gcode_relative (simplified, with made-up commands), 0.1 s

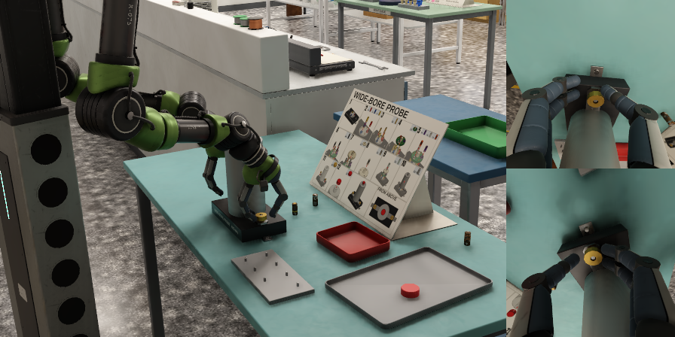R 363 -191 821, 6 11 -99, -87 49 0, 32, tips 0 -25 145, 12 24 146, -12 24 146. L 399 8 820, -3 -12 -99, 97 -24 0, 30, tips 0 23 145, 12 -23 146, -12 -23 146. Base. Camera -589 -1434 1511, 56 75 -34, 79 -61 -5

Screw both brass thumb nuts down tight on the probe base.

T1 G91 G1 X-0.2 Y0.3 Z0.2 A0.0 B0.0 C0.0 S31.5
T2 G91 G1 X-2.4 Y-7.4 Z0.2 A0.0 B0.0 C0.0 S29.8
